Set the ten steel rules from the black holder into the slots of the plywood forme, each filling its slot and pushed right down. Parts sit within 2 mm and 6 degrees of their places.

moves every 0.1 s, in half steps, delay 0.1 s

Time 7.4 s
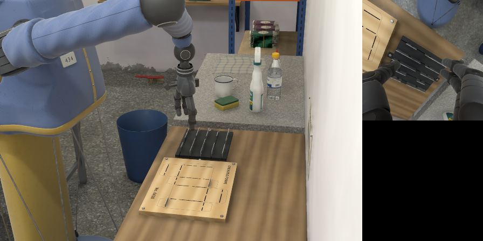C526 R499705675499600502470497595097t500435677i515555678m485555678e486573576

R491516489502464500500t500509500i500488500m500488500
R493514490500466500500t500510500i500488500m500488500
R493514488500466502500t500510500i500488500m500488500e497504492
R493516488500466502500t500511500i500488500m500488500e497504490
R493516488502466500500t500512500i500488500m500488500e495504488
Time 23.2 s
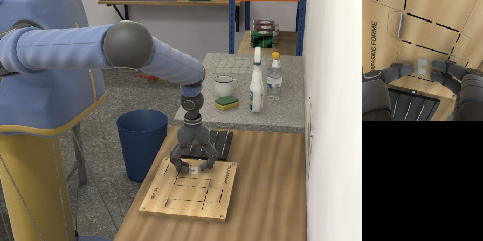C526 R504730621500600500400500498035t500471659i515528660m485528660e466588537

R498502502
hold
Rt500508500i500492501m500492501
Rt500511500i500489501m500488501
Rt500511500i500488500m500488500
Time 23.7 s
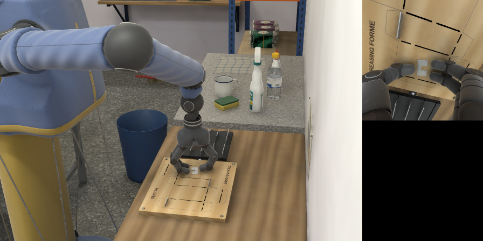C526 R504730621500600500400500498028t500474659i515525660m485524660e466589537

Rt500508500i500495500m500495500
Rt500495500m500500499
Rt500497499i500499499m500498499
Rt500498498i500497498m500497498
Rt500502499i500496499m500496499
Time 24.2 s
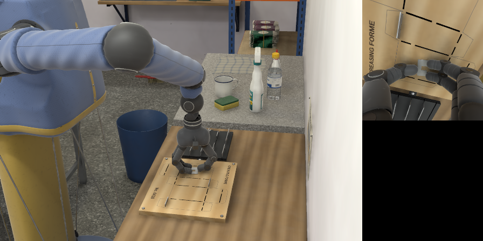C526 R504730621500600500400500498017t500478658i515518660m485517660e466589537

hold
Rm500497500
hold
Rt500503499m500497499
Ri500497499
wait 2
R500496502
R500492502
R498488504
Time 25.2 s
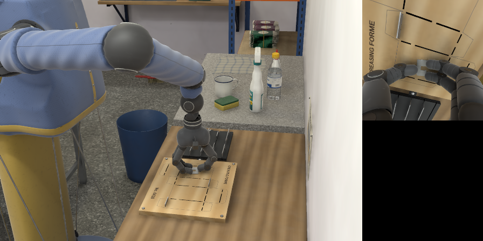C526 R504730621500600500400500498015t500478659i515516660m485516660e466589537

R498484504
R498482502
R498480502
R500478502e494484498
R500480502
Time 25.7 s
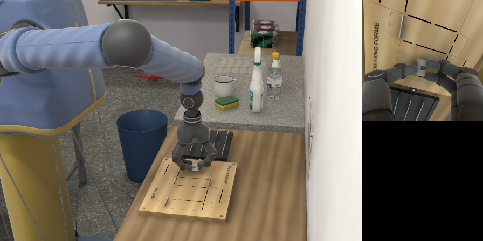C526 R504727621500600500400500498015t500478659i515516660m485516660e465586536

R498482502
R498484502
hold
hold
hold
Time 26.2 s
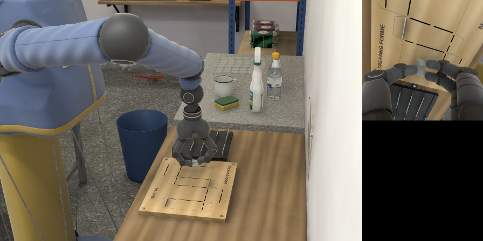C526 R504723621500600500400500498015t500478659i515516660m485516660e464583536

R497492510
R493488519500502496500
R488490531500506494500
R483496543499508492500
R482498549499508490500
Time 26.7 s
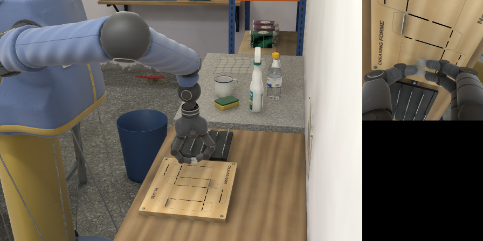C526 R503722625502600500400502500015t500478659i515516660m485516660e465582538

R482500551499508490500
R482498551499508490500e524500530
R482498551499506490500e527498536
R480498552499506490500e529502538
R482498551499508490500e531506544
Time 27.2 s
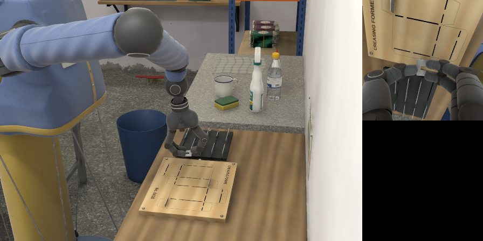C526 R499722638512599499401512508015t500478659i515516660m485516660e473582547

R482498551499508490500e532504548
R482500553499508490500e532500552
R480502552499508488500
R482506551499508488500
R482514551497508490500
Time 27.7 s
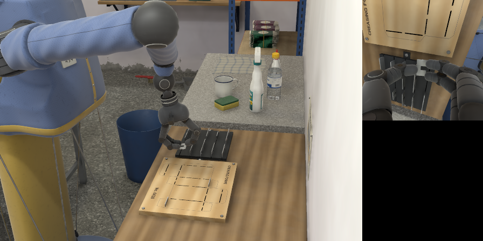C526 R494722652522597497404522515015t500478659i515516660m485516660e482582563

R481518548497508492500
R487516535498504494500
R492510521500502496500
R495504510500502498500
hold
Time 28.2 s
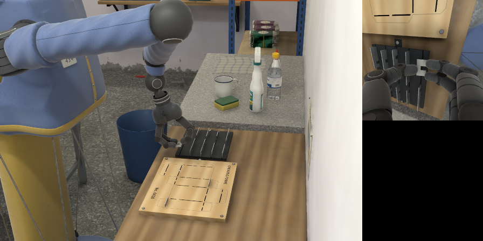C526 R491726662528596494406529520015t500478659i515516660m485516660e491585580

hold
hold
R500506502
R500514502
R498516502
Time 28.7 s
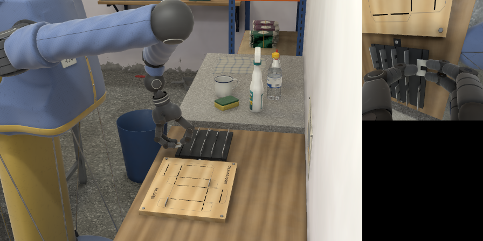C526 R491727662529596494407529520015t500478659i515516660m485516660e492586581

R498514502
R498510502
R498506504i500498500m500498500
Rt500501500i500499500m500499500
Rt500499500i500501500m500501500
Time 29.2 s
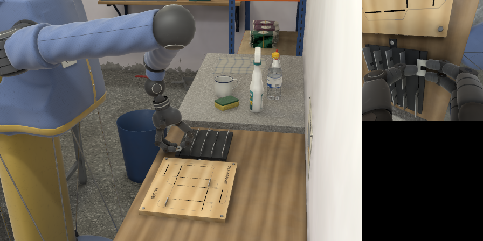C526 R491731662529596494406529520015t500478659i515516660m485516660e493590581

Rt500497500i500502500m500502500
Rt500496500i500504500m500504500
Rt500495500i500508500m500508500
Rt500497500
Rt500499500m500506500
